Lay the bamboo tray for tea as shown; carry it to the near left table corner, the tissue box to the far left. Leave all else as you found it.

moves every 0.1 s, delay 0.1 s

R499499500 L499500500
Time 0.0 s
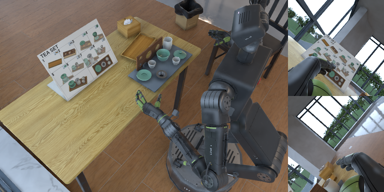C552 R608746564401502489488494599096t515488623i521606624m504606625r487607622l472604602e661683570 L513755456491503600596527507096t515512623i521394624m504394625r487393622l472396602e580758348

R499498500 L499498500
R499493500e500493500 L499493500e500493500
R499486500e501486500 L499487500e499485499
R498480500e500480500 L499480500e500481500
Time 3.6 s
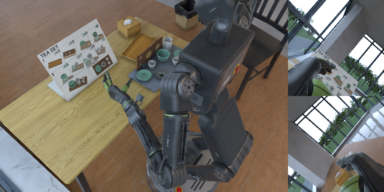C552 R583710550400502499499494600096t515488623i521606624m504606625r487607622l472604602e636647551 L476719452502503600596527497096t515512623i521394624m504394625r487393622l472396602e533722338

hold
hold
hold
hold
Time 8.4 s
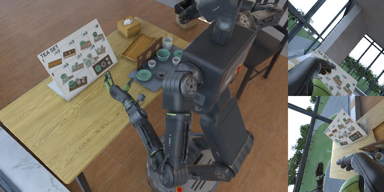C552 R563690537464489407414542528096t515488623i521606624m504606625r487607622l472604602e663684530 L477719452502503600596527497096t515512623i521394624m504394625r487393622l472396602e533722338

hold
hold
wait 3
R498499499
hold
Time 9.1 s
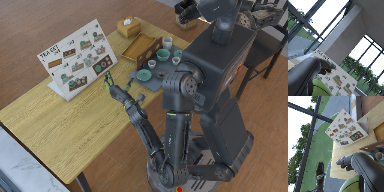C552 R563690537465489407413542528096t515488623i521606624m504606625r487607622l472604602e663684530 L477719452502503600596527497096t515512623i521394624m504394625r487393622l472396602e533722338

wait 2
L499500500
L500501503500501500500
L502502508499503500500
L504503514498506499500e497509509
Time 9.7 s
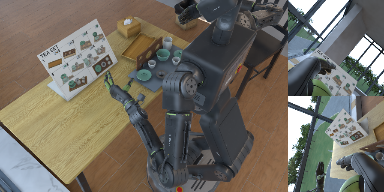C552 R563690537465489407413542527096t515488623i521606624m504606625r487607622l472604602e663684531 L478719453502503600596527497096t515512623i521394624m504394625r487393622l472396602e532722338

L507504519497508499500e495512512
L509505524496510499500e492513515
L511506529495512500500
L513507532494513500500
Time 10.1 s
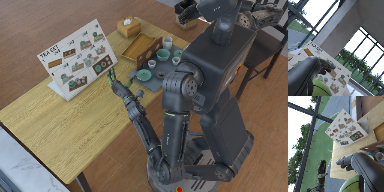C552 R563690537465489407413542528096t515488623i521606624m504606625r487607622l472604602e663684531 L481721461514507599595526484096t515512623i521394624m504394625r487393622l472396602e530727343

L515509535492514500500e485517527
L516509537490515501500e480516530
L516510538488515501500e477514534
L517510538486515502500e475512538
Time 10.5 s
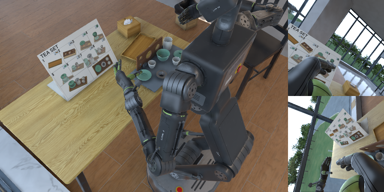C552 R562690537465489407413542528096t515488623i521606624m504606625r487607622l472604602e663684531 L488725477535518592589523462096t515512623i521394624m504394625r487393622l472396602e522734355

L516510537484515504500
L513509534483514506500
L510508532481511507500e470502544
L506507528480509508500e470497544
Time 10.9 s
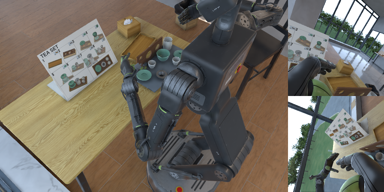C552 R562690537465489407413542527096t515488623i521606624m504606625r487607622l472604602e663684531 L496731493553540575577516438096t515512623i521394624m504394625r487393622l472396602e510738372

L501505523480506509500e470493543
L497502520480504511500e471489543
L493499516480501512500e473486542
L490496513481499513500e475483540
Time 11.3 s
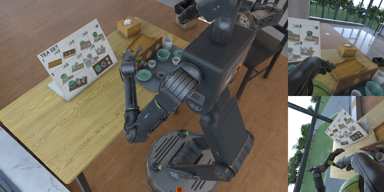C552 R562690537465489407413542527096t515488623i521606624m504606625r487607622l472604602e663684531 L497735504552567553569504427096t515512623i521394624m504394625r487393622l472396602e496735390

L487494510483497513500e477481537
L485490506485496513500e479480532
L484488503487494512500e482479529
L485487502489493511500e486480525
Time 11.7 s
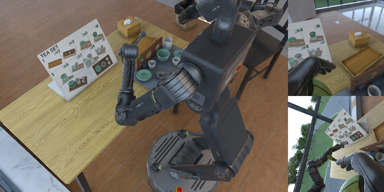C552 R562690538465489407413542527096t515488623i521606624m504606625r487607622l472604602e663684531 L491734508536587534571498430096t515512623i521394624m504394625r487393622l472396602e486727406

L487487501491494510500e489482522
L489488500493495508500e491485517
L492490499495496506500
L495492498497497504500
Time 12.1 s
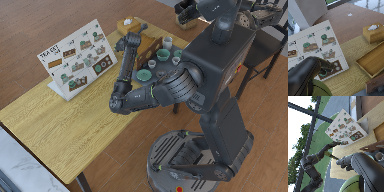C552 R562690537465489407413542527096t515488623i521606624m504606625r487607622l472604602e663684531 L484729508520595523578499437096t515512623i521394624m504394625r487393622l472396602e480720415

L497495498498498502500
hold
hold
hold
